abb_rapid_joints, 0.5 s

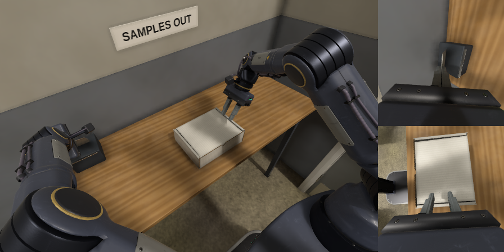R joints -28 58 -62 80 -122 -78 51, 553 -170 118, 0 47 -88, 100 0 0, 33. L joints 21 49 9 57 -12 27 -111, 750 395 163, 71 -3 -71, -71 4 -71, 0. Torso joints 518. Base. Camera 170 258 650, 59 -36 -73, -57 -82 -5
T_ROB_R: MoveAbsJ [-28.2,57.8,-62.4,79.6,-121.8,-78.0,51.1], vmax, fine, tool0;
T_ROB_R: g_MoveTo 33.2;
T_ROB_L: MoveAbsJ [21.3,48.8,8.9,57.4,-11.8,26.7,-111.5], vmax, fine, tool0;
T_ROB_L: g_MoveTo 0.4;
Set_torso [517.6];
Set_base [0.0,0.0,0.0];

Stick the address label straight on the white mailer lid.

T_ROB_L: MoveAbsJ [12.4,41.2,2.3,70.1,-14.4,19.5,-101.2], vmax, fine, tool0;
T_ROB_L: g_MoveTo 0.0;
Set_base [0.1,0.0,0.0];
